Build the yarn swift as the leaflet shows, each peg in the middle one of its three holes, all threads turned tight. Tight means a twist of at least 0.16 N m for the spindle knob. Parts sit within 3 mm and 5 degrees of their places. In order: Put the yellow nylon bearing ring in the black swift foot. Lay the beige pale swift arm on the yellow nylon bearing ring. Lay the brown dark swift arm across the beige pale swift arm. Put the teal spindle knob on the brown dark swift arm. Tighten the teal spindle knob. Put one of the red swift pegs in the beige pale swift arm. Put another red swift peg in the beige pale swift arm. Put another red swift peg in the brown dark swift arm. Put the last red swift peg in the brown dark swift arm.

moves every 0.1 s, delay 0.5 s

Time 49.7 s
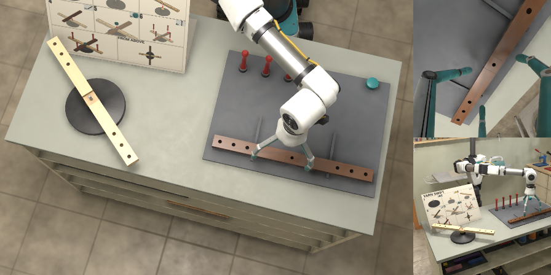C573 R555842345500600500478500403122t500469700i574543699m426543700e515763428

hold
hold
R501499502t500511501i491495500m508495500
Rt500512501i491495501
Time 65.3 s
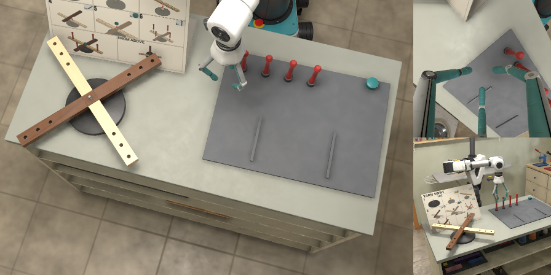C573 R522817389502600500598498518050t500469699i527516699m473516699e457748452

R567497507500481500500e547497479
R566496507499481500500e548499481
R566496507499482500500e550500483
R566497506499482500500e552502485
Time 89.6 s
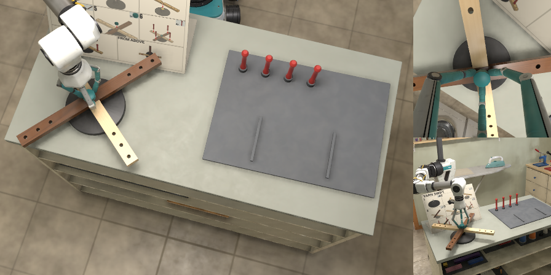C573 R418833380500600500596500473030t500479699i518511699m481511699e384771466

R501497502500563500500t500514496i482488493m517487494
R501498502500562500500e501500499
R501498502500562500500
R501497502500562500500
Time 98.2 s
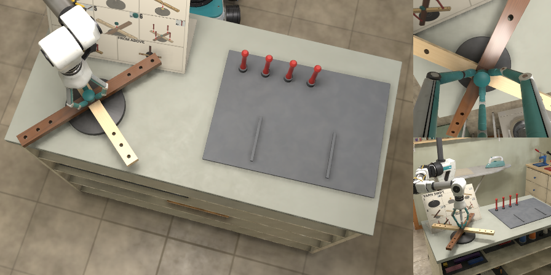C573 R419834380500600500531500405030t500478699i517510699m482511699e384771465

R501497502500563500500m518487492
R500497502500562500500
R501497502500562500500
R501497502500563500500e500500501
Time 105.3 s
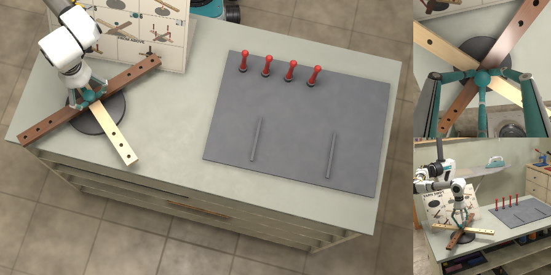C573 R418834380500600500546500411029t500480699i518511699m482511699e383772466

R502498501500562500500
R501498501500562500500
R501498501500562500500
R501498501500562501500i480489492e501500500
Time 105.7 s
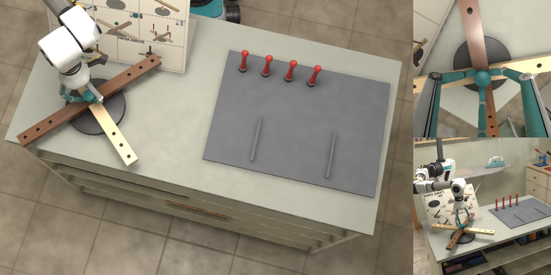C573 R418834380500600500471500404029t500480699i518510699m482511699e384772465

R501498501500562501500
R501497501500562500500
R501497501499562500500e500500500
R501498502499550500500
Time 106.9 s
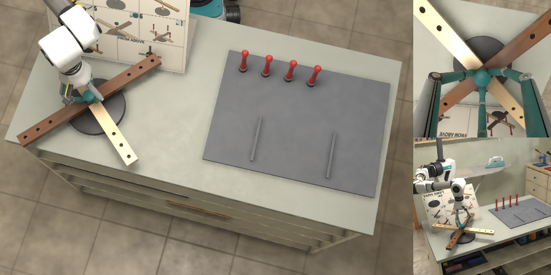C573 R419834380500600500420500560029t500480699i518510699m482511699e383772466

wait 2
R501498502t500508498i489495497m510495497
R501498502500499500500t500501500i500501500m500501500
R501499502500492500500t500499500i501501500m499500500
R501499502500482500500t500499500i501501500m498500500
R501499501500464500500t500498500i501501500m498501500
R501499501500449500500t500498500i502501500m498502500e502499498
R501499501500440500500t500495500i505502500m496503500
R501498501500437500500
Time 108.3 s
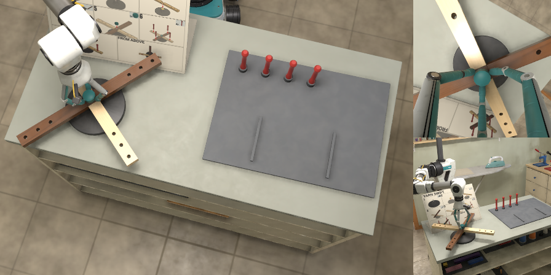C573 R418834380501600500401501515037t500476700i522513700m479513700e383771466

R501499501500436500500e502500499
R501499501499437500500
R501498501499437500500
R501498501500436500500
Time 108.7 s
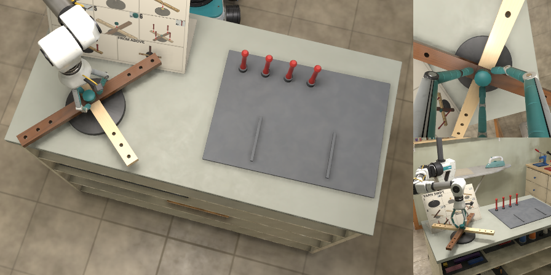C573 R418834381500600501420501440044t500472700i525514700m476514700e383771466

R501498501500436500500e502499498
R501499501500436500500
R501498502500436500500
R501498502500436501500
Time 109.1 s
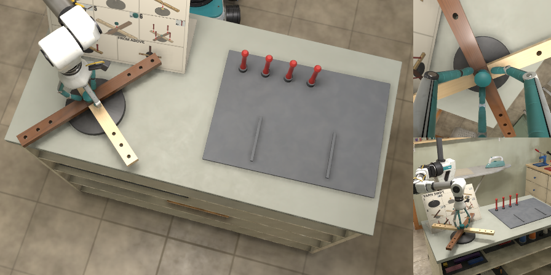C573 R418834381500600500487500401044t500472700i525514700m476514700e383772466

R502498501500437501500e503500498
R501499501500437500500
R501498501500437500500
R501499502500436500500e501500499
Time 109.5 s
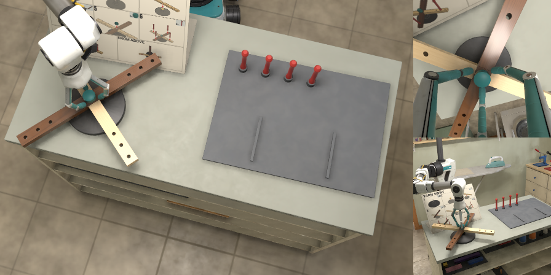C573 R418834380500600500562500422044t500472700i525514700m476514700e383771466

R501499501500436500500
R501498501500436500500
R501498501500436500500
R501498501499440500500e499500501
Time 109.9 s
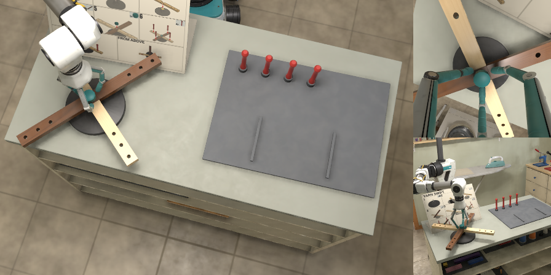C573 R418834381500600500599500490044t500472700i525514700m476514700e384772466

R501499502499459500500
R501498502500480500500
R501498502500494500500
hold
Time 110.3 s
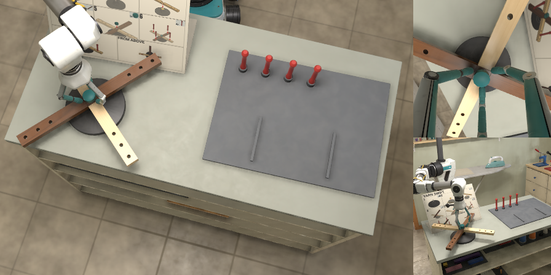C573 R418834381500600500576500564044t500472700i525514700m476514700e384772465

hold
Rt500504500i497498500m503498500
R501499501t500506500i495497500m505497500
Rt500506500i495497500
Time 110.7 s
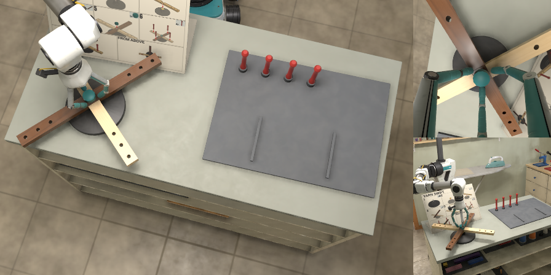C573 R418834381500600500539500592044t500472700i525514700m476514700e383771466

Rt500506500i495497500m505497500
Rt500501500i495497500m505497500
Rt500502499i498499499m501499499
Rt500508497i492496497m508495497
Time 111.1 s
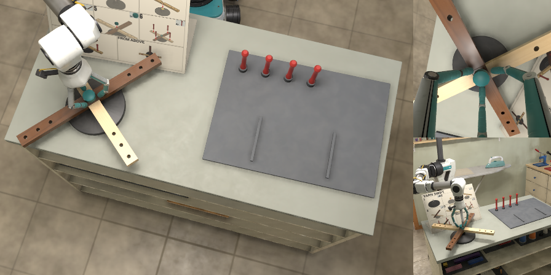C573 R418834381500600500539500592040t500474700i523513700m477513700e383771466

Rt500515495i485492494m515491494
R501498501500504500500t500518494i480489492m520488492
R501498502500523500500t500517495i481488493m519488493
R501498502500544500500i482488493
R501498502500558500500m518487493e502500498
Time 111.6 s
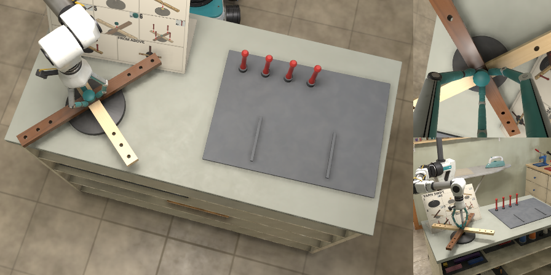C573 R418834380500600500539500592031t500478700i518510700m481511700e383771466

R501498502500563500500
R501498502500564500500
R501498502500565500500e502500498
R501498502500565500500
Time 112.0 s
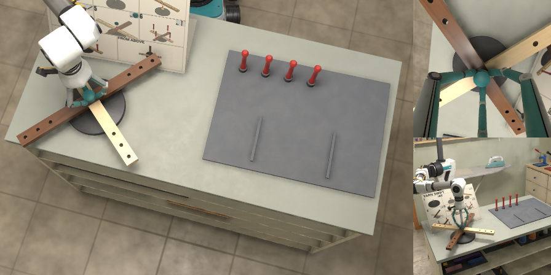C573 R418834380500600500561500580029t500479699i517510699m483511699e383772466

R501497502500565500500
R501498502500565500500
R501498502500565500500m518486493e502500498
R501498502500565500500
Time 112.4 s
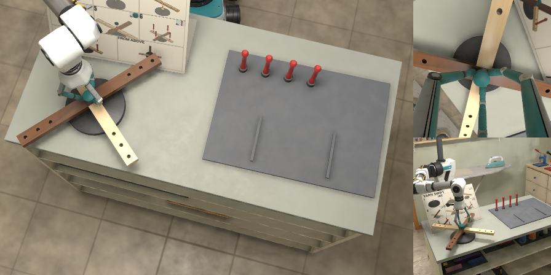C573 R418834380500600500599500513029t500479699i517510699m483511699e383772466

R500497502500564500500
R500497502500564500500e502500498
R501498502500565500500i482487493m517485493
R501497502500565500500
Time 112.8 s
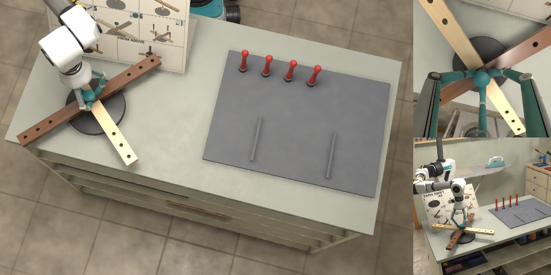C573 R418834380500600500577500436029t500480699i517511699m483512699e383772466

R501497502500565500500e502500499
R501497502500565500500
R501497503500562500500
R501498503500549500500t500515496m517484493
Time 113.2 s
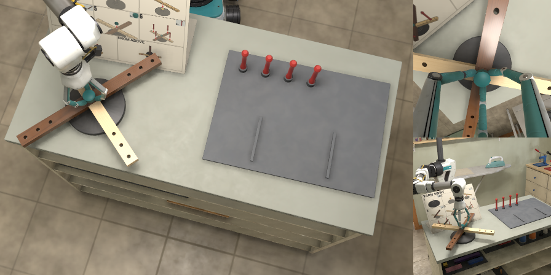C573 R418834380500600500507500400029t500480699i518511699m483512699e383771466

R501497503500534500500
R501497503500523500500e501498499
R501497502500519500500
R502497502500518500500
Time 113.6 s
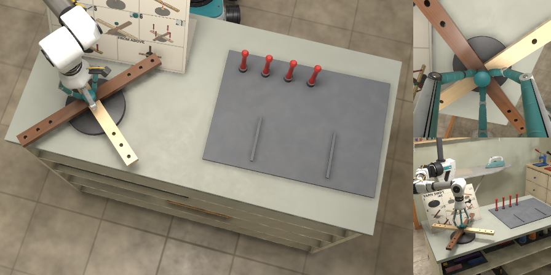C573 R418834380500600500433500426029t500480699i518511699m483512699e383772466

R502497502500518500500t500516495m515484493
R502497502500519500500
R502497502500519500500
R502497502500519500500
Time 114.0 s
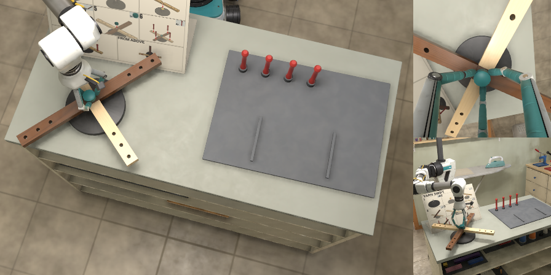C573 R418834380500600500411500455029t500479699i518510699m484511699e383771466

R502497502500518500500
R502497502499518500500i479490492m514482493
R502497502499518500500
R502497502500515500500
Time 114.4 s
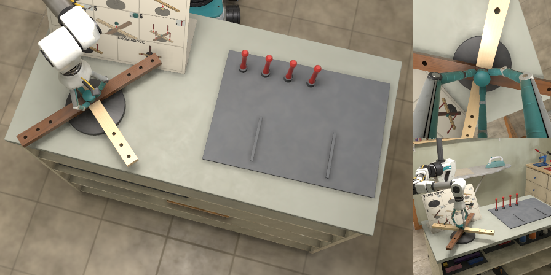C573 R418834380500600500403500477029t500479699i519510699m484511699e383772466

R502497502500510500500
R502497502500507500500i478492492m512481493
R502497502500507500500e501497500
R501498502500499500500
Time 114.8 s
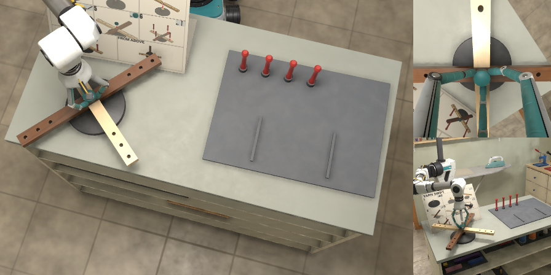C573 R418834380500600500400500500029t500479699i519509699m484512699e383772466

Ri477493492m511479493
hold
hold
hold
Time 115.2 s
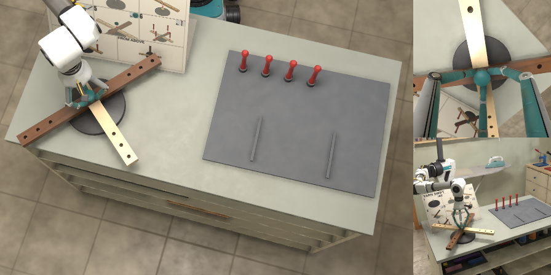C573 R418834380500600500401500511029t500479699i520508699m485512699e383772466

Rt500511497i484495495m510488496
Rt500503499i495498499m502496499
Rt500499500i501500500m499500500
Rt500499500i501501500m498500500
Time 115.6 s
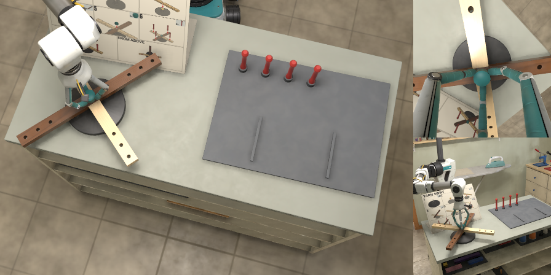C573 R418834381500600500400500508031t500478699i521509700m484513699e383771466

Rt500498500i501501500m498500500
Rt500498500i501501500m498500500
Rt500494500i504503500m494503500
Ri504504500m493502500
Ri502503500
hold
R501496501i500501500
R501486501
R501475501
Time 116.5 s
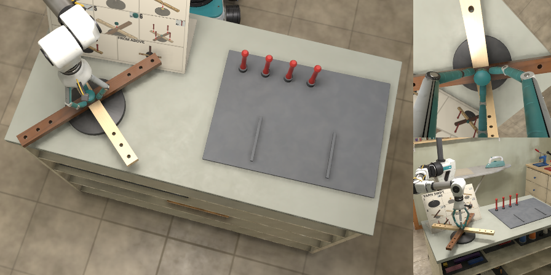C573 R418834381500600500400500508041t500472700i524512700m479514699e383771466

R501469501
R501471502
R502480501
hold
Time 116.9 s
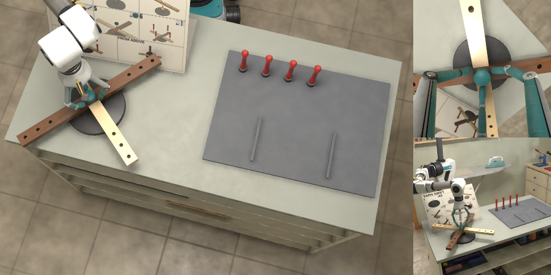C573 R418833381500600500400500508046t500471700i526514700m475515699e383771466

hold
hold
hold
hold
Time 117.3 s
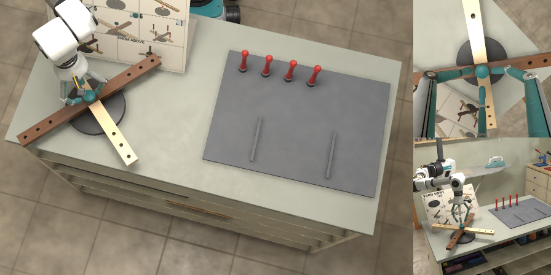C573 R418823381500600500400500508046t500471700i526515700m475515699e384767465

Re500497501
Re500487502
Re501478502
Re502472503
Re503474503
Re504474503
